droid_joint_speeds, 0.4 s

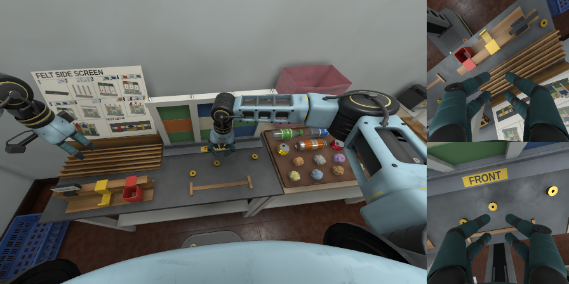R joints 83 29 -99 99 -98 80 -10, 447 -73 142, -1 -1 -100, -17 -99 1, 23, tips 19 -20 131, 19 20 131, -19 20 131, -19 -20 131. L joints 92 81 -89 109 -89 92 84, 427 384 253, 0 -1 -100, 55 83 0, 23, tips 19 20 131, 19 -20 131, -19 -20 131, -19 19 131. Torso joints 749. Base. Head -6 55. Camera 126 -6 659, 57 -6 -82, -11 -99 0

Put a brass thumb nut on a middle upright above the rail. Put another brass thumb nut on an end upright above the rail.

[-0.20, -0.19, -0.12, -0.31, -0.14, -0.21, -0.43, 0.79, 0.000, 0.000, 0.000, 0.000, 0.000, 0.000, 0.000, 0.000, 0.000, 0.000, 0.000, 0.000, -0.25, 0.21, -0.09, -0.41, -0.07, -0.32, -0.05, 0.79, 0.000, 0.000, 0.000, 0.000, 0.000, 0.000, 0.000, 0.000, 0.000, 0.000, 0.000, 0.000, 0.000, 0.000, 0.000, 0.000, 0.00, 0.00]
